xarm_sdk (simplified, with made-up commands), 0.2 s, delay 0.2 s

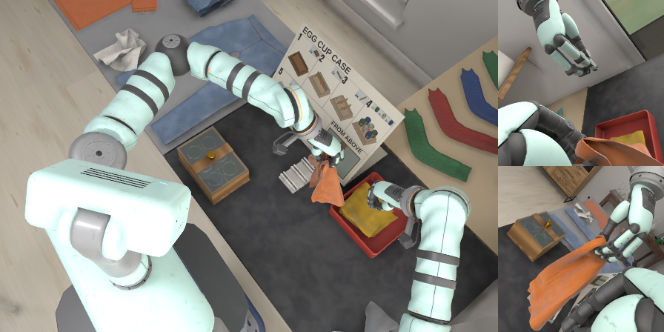R 513 -113 319, 0 3 -100, -4 100 3, 0, tips 12 37 104, 19 44 105, 3 43 105. L 485 38 323, 2 -3 -100, -62 78 -4, 0, tips 13 -37 102, 19 -49 105, 4 -50 105. Base. Camera 87 -229 1228, 24 36 -90, 82 -57 0
right.set_servo_cartesian([513.3, -112.9, 318.6, 178.1, -0.2, -177.5])
right.set_gripper_position(0)
right.move_thumb(12.1, 36.8, 104.0)
right.move_index(18.5, 43.8, 105.5)
right.move_middle(3.5, 42.6, 105.1)
left.set_servo_cartesian([485.3, 37.8, 322.6, -177.9, -0.2, -141.5])
left.set_gripper_position(5)
left.move_thumb(13.1, -36.6, 102.5)
left.move_index(18.5, -48.8, 104.5)
left.move_middle(3.7, -50.5, 104.7)
base.move(0.0, 0.0, 0.0)

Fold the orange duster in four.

right.set_servo_cartesian([498.1, -108.1, 307.9, 179.6, 5.7, -180.4])
right.set_gripper_position(30)
right.move_thumb(12.0, 30.8, 104.0)
right.move_index(18.5, 47.8, 105.5)
right.move_middle(3.5, 45.8, 105.1)
left.set_servo_cartesian([485.2, 37.7, 322.6, -177.9, -0.2, -141.5])
left.set_gripper_position(0)
left.move_thumb(14.0, -47.3, 98.1)
left.move_index(17.1, -40.8, 101.0)
left.move_middle(4.1, -46.9, 103.4)
base.move(0.0, 0.2, 0.0)
